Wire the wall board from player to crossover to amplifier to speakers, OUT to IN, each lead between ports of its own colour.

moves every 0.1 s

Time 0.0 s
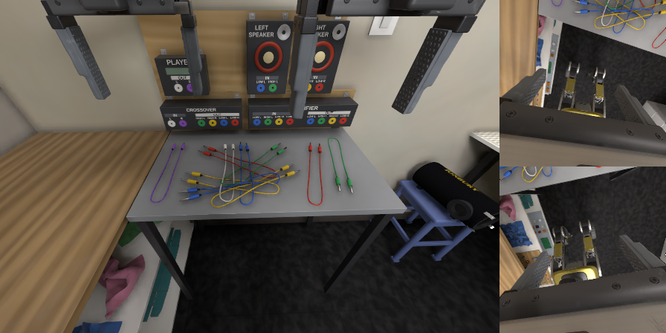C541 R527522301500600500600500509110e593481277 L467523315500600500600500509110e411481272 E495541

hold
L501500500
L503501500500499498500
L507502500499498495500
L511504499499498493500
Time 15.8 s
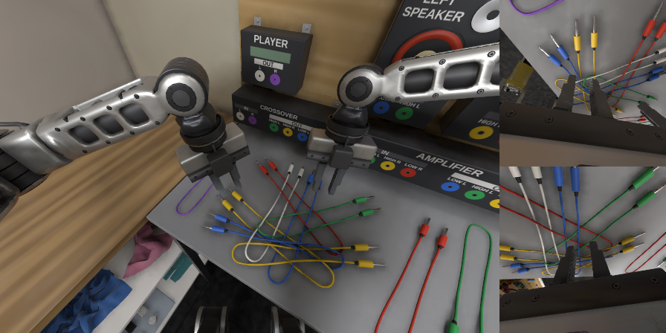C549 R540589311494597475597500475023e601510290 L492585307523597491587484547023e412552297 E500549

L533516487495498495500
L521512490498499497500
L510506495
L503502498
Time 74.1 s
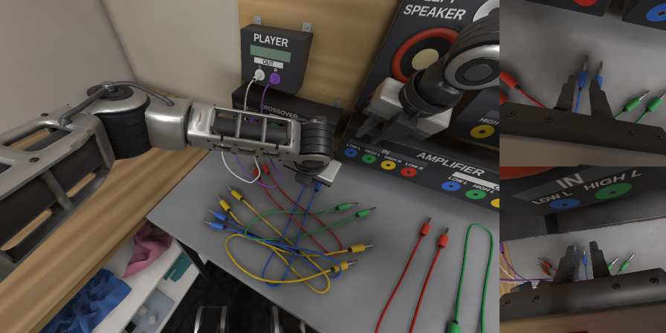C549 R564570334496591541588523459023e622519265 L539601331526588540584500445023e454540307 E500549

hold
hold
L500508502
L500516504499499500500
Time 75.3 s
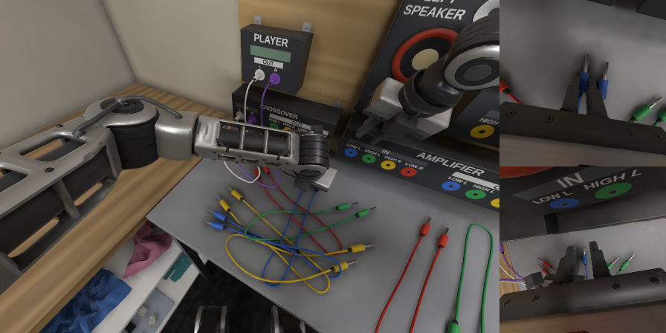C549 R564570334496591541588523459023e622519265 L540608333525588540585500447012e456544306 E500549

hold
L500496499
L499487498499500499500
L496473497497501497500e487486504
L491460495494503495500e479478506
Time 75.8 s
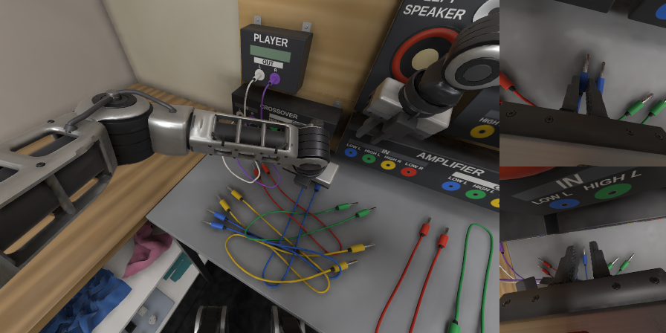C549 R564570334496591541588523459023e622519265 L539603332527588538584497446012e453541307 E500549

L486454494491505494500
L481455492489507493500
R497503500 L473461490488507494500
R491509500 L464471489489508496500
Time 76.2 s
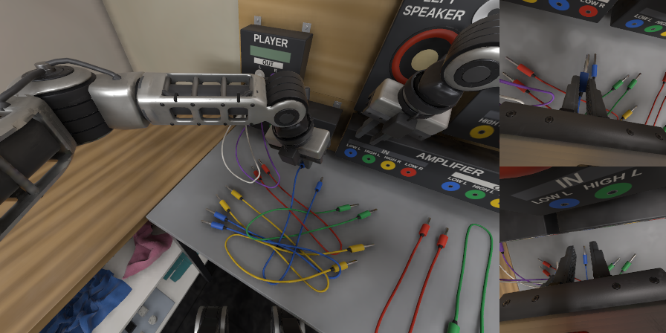C549 R564570334496591541588523459023e622519266 L530584328538590522578481441012e438534308 E500549

R484518496500502497500 L458481487491507497500
R478527489501504495500 L453491484494506499500
R475532484502506492500 L458497483496504501500
R476534483501506489500 L471499483498502501500e471497490
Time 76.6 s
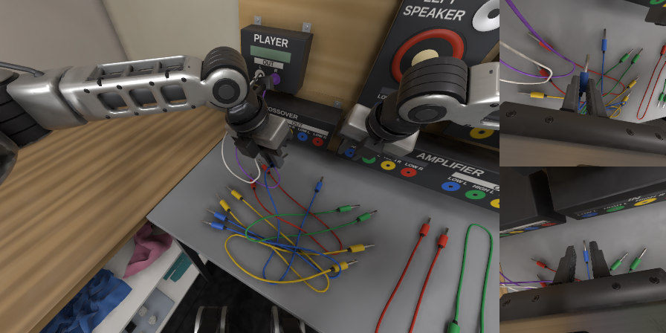C549 R555581330505590542587517454023e616520275 L512578322542590510572474436012e419534304 E500549

R478537486500506487500 L484500487
R480540490499505488500e459509543
R485536495499504491500e466513532 L499501499
R491528499499502495500e479515518
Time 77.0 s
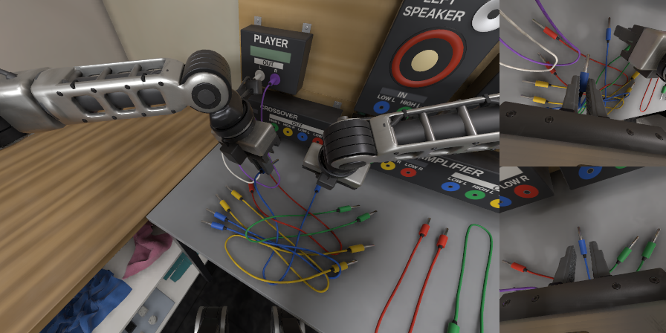C549 R547597326523588541585501448023e601525292 L508579319541591509572474436012e414533302 E500549

R496518501e490509508
R498507501e498503502
hold
hold
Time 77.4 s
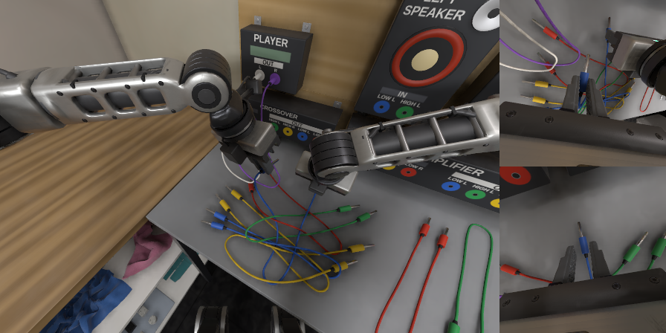C549 R545602326525588540585500448023e598527294 L508578319541591509572474436012e414533302 E500549

hold
hold
R501508502
R503516503500499500500
R503518503
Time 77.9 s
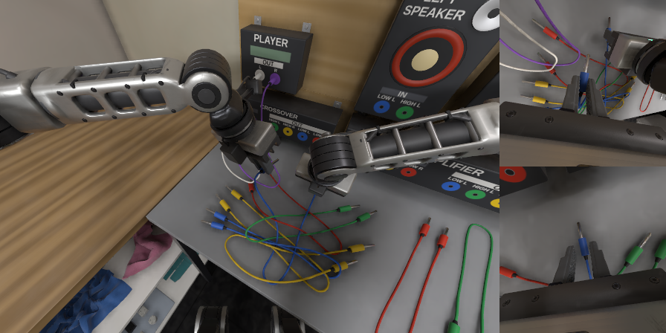C549 R546605327525588540585500448023e598529294 L508578319541591509572474436012e414533302 E500549

R502513502500499500500
R501507501
R500503500
R500502500500500500477
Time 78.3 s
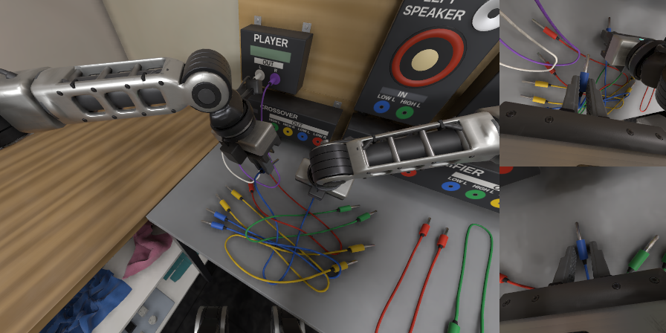C549 R546608327524588541586500449023e598531294 L508578319541591509572474436012e414533303 E500549

hold
hold
hold
R500500500
R499492496
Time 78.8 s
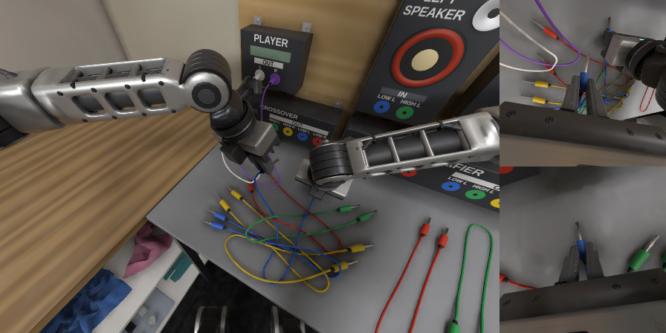C549 R546608327524588540586500449012e598531294 L508578319541591509572474436012e414533302 E500549

R497480491500499500500e503487499
R495465484498499501500e505479496 Le501499500
R493456477495499502500e509477493 L499498500
R493454471492500504500e511476490 L498490499501498499500
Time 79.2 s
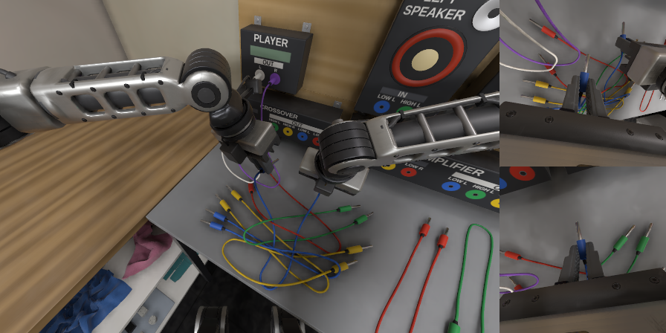C549 R544592319521591537587500450012e601523293 L508577319541591509572474436012e414533302 E500549

R493455467489501506500e511476488 L497480500502496498500
R494454468490504506500e508477489 L501474506504492498500
R496456472493507505500e506479490 L507476513505489498500
R505469489500508503500e510485488 L517494522506490499500
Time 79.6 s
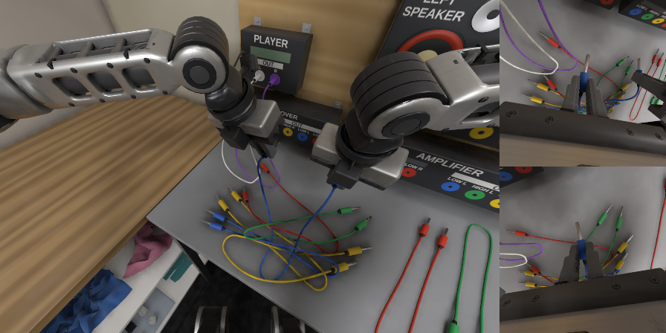C549 R542574307516595526583501444012e605514288 L510568322542588521579475444012e414528303 E500549

R515487507507506502500 L526516528506493500500
R522509524511501501500 L530529530505495501500
R525526534512496501500 L529531530505496502500
R525534537512494501500 L528532530504496502500
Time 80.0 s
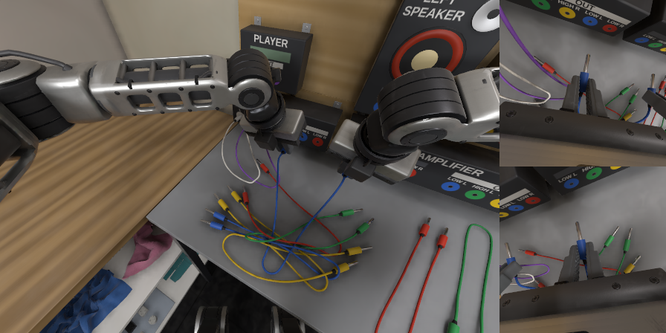C549 R551579317514591540583511446012e612518280 L522580335538587530584481449012e428532307 E500549

R524534535511494502500 L526531530504496501500
R518528528507496501500 L519526524
R512520519504498500500 L511519516
R506511510 L505510509
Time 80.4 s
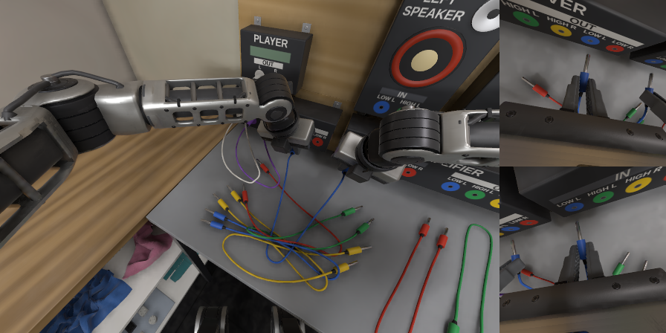C549 R558590328510587548586517451012e617525274 L529590344537587533585482451012e439538308 E500549

L502504503
hold
hold
hold
R502499505 L502500505500499501500
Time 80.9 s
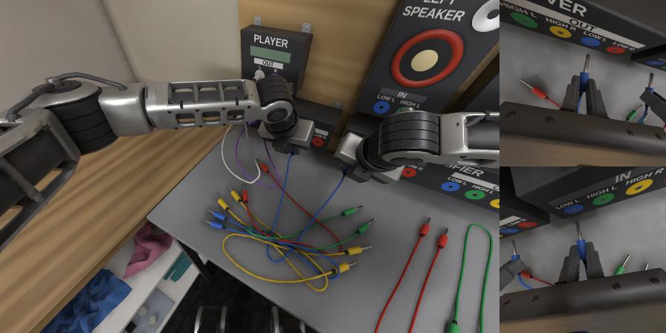C549 R559590328510587549586517451012e617526274 L529590345537587533585483451012e439538308 E500549

R505498510 L504500510e509496501
R506499512500500501500 L506500511e510496501
R506500511e500497499 L506500511
R505499510 L507499513
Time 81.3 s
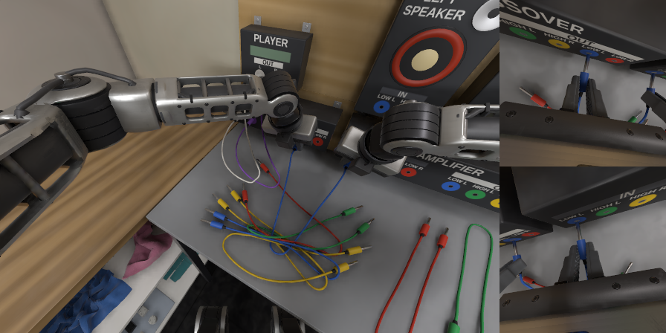C549 R561590333510587549585518451012e618525274 L532590349536587533586483451012e444537308 E500549

R505499509 L508499516
R506500510 L510500520501499499500
R506500510 L508499519502499499500
R509499516501500499500 L508499520
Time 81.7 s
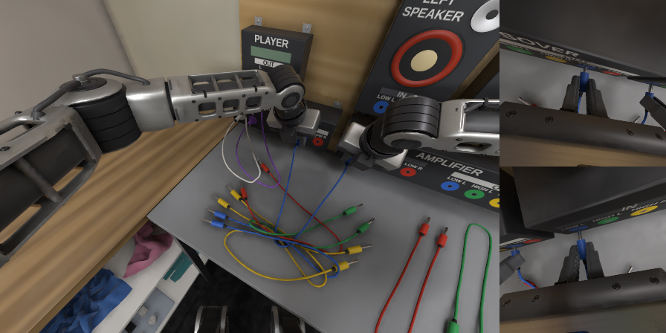C549 R563590336509587548585518451012e618525275 L535590354536588532586483451012e449538309 E500549

R513499523502500499500 L508498521
R516499527 L506498518503499498500
R518498530 L505498517
R519498531505502498500
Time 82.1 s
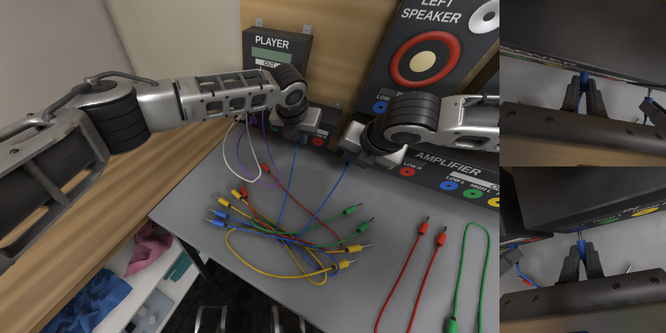C549 R563590337508589545586516452012e619525276 L536590357536588532586483451012e453539309 E500549

R502505505499500500500 L502505504499500500500 B500500500
hold
hold
hold
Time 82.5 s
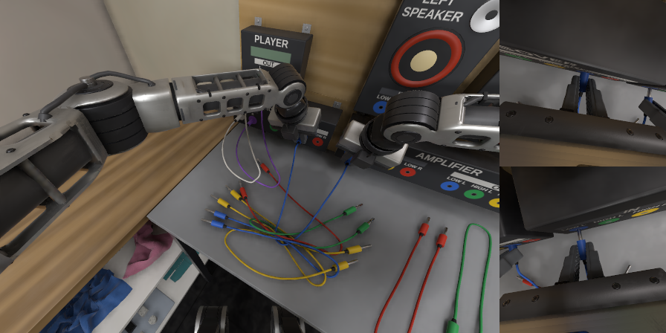C549 R563590336508589544586516452012e618525275 L536590356536587532586483451012e451538308 E500549

R503504505
R503504505500500501500
R503504506
R504504507
